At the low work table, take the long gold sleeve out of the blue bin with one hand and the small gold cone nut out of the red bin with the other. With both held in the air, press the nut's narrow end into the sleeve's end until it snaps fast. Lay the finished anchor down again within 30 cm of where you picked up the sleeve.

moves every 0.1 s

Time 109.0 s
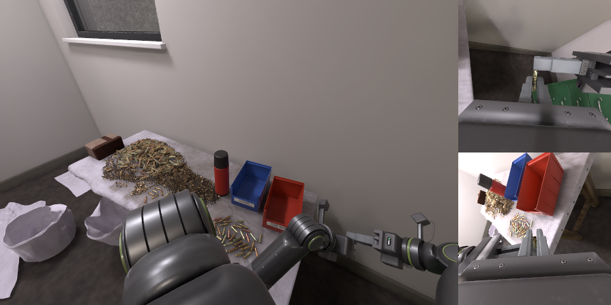C535 R592634326449558563576564503007e573611236 L589638319577563513555447436009e493645284

hold
hold
hold
R495505491
R494505490 L505495507
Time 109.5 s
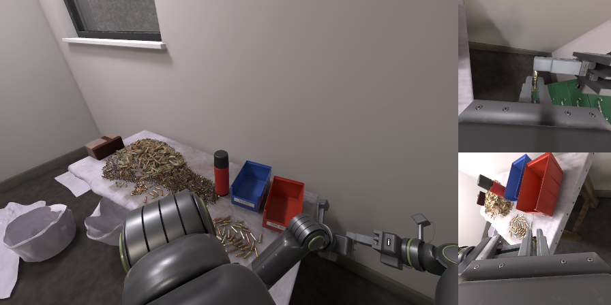C535 R592634326450558564577564502007e572611236 L589638319577563513555446436009e493645284

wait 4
R494505490
R494505490497497502500
hold
hold
hold
R494505490
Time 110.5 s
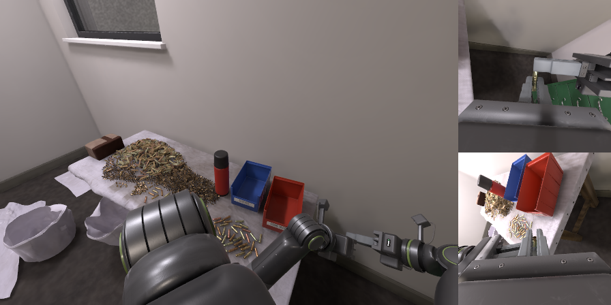C535 R592634326450558564577564502007e572612235 L589638319577563513555447435009e493645284

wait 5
R494505490
hold
hold
hold
hold
R496503492498497501500 L504496505
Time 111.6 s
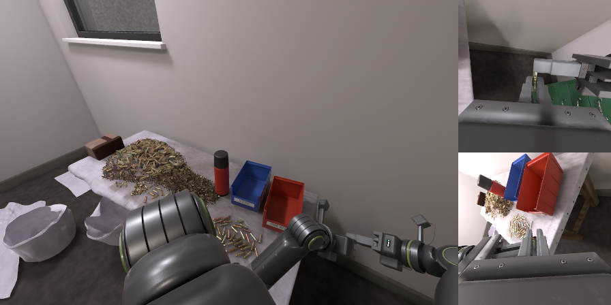C535 R592634325450558564576565502007e572612235 L589638319577562513555447435009e493645284

R497502494499497500500 L503497503
R498501496500497499500 L502498501
R499500498501498499500 L500499499
R499499498 L500499499
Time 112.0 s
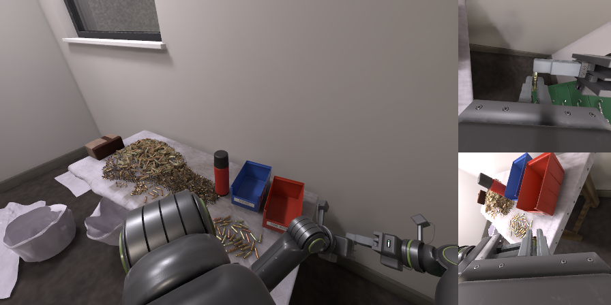C535 R591634325449558563577564504007e572612235 L589638319578561516555447435009e493645281

L500499499
hold
hold
R499499499500499500510
R499499499500499500507
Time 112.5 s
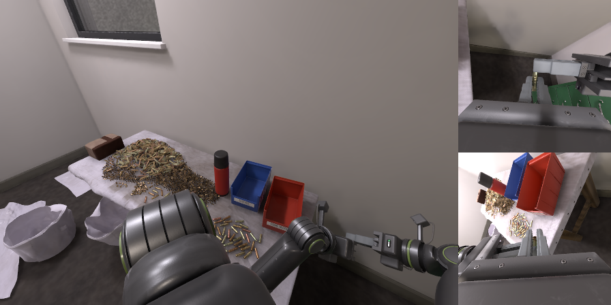C535 R592634325448558563577564504007e572611235 L589638319578561516555447436009e493645281

hold
hold
R499499498
hold
hold
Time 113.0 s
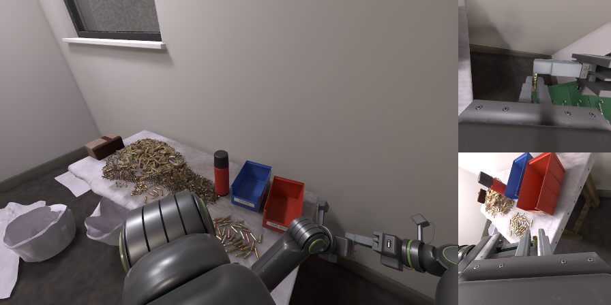C535 R591634325448558563577564504014e573611235 L589638319578561516555447435009e493645281

hold
R500498500501501505500
R501498501501502509500
R502498500501502507500
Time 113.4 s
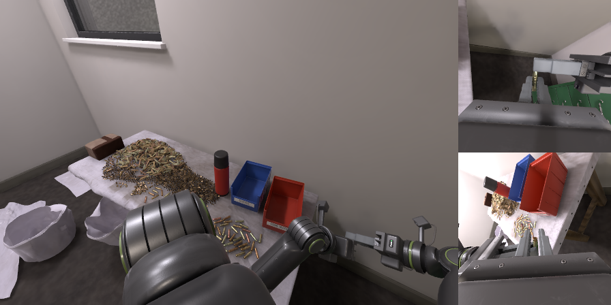C535 R592634326445553564571570504014e574611235 L589638319578561516555447435009e493645281

hold
hold
hold
R498499499
hold
